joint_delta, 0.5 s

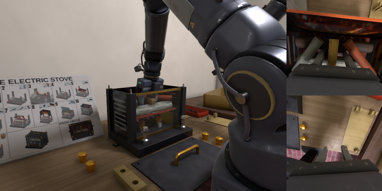R joints -10 12 -25 129 -25 37 -11, 320 -289 133, 0 0 -100, 28 -96 0, 45. L joints -19 48 5 87 -36 48 46, 542 32 138, 19 0 -98, 0 -100 0, 59. Torso joints 489. Base. Camera -1 492 311, 77 -62 -18, -63 -78 -1

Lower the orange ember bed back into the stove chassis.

L500508496503496488504490 B500500500
